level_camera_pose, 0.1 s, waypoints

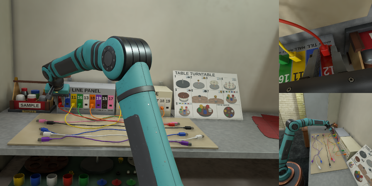R -398 315 1216, -6 81 58, -99 0 -10, 23. Camera 381, 1 19 98, 100 -6 0
R400579554494581558401500490023

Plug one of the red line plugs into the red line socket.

R400579554494581558401500490019
